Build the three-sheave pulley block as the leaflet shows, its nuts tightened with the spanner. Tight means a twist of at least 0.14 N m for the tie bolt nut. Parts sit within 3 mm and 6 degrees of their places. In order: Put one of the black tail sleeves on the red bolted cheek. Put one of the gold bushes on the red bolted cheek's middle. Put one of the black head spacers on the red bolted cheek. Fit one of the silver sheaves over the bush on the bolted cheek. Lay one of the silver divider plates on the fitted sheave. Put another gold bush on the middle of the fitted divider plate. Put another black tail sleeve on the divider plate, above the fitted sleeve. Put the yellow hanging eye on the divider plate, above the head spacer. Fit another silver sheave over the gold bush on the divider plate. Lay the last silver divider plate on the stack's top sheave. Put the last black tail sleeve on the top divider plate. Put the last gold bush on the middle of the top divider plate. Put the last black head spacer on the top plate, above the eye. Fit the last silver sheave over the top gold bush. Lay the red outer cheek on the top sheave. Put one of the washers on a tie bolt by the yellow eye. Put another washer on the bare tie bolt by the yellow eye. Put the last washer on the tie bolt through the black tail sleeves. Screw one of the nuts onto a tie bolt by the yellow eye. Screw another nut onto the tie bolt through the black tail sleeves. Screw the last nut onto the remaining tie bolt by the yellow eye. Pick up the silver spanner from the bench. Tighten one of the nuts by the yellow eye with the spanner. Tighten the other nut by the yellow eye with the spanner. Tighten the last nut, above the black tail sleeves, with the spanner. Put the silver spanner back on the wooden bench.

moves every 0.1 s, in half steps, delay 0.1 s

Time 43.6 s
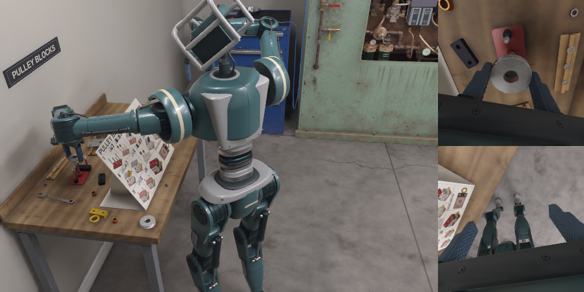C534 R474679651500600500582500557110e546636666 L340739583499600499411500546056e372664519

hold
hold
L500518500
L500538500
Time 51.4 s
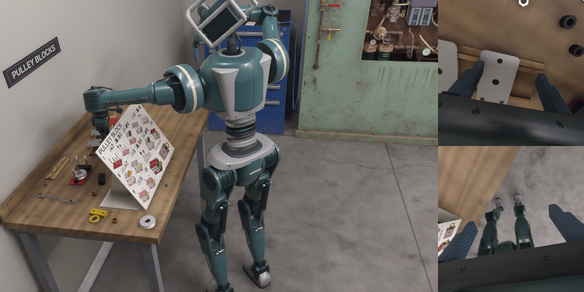C534 R481679700500600500582500557110e553636716 L357752640499600500510500401079e380668576

L478500509
L457500517
L450500520
L455500518
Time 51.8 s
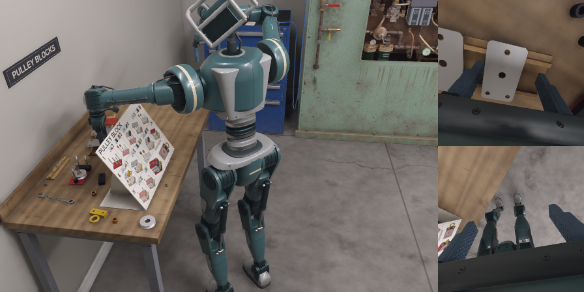C534 R481679699500600500582500557110e553635716 L352752642500600500510500401079e380668579

L474500510
hold
hold
hold
L498516501
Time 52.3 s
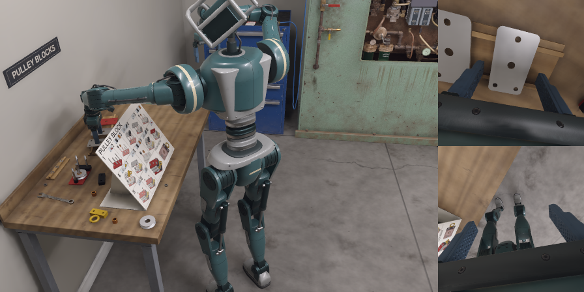C534 R481679700500600500582500557110e553635716 L346752644500600500510500401079e380670584

L500532500501500502500
L502532501
L501522502
L500512500
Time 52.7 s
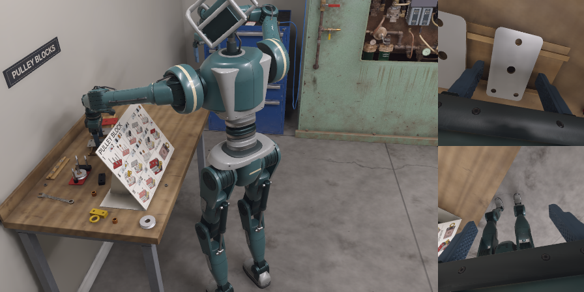C534 R480679700500600500582500557110e553636716 L346757644499600500510500401079e381672585

hold
hold
L500500500500500500475
hold
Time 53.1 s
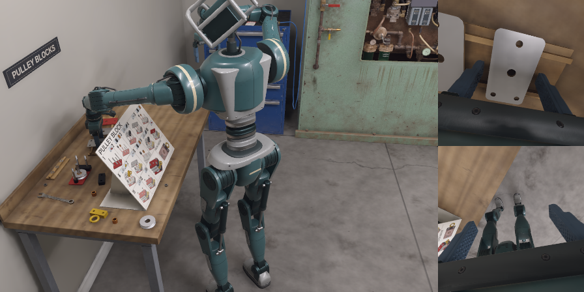C534 R481679700500600500582500557110e553636716 L346759644499600500510500401079e381673585

hold
hold
hold
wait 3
L499476498
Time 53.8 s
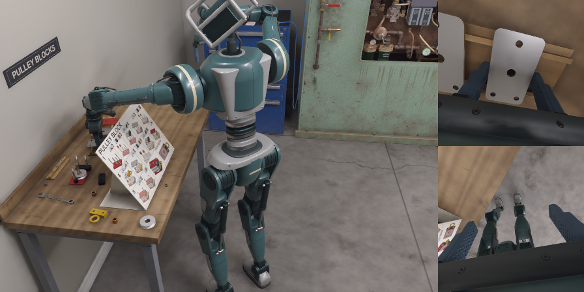C534 R481679700500600500582500557110e553636716 L346759644499600500510500401064e381673586

L499448496500504500500
L495418489502510499500
L493404477500520500500
L487404456500536500500
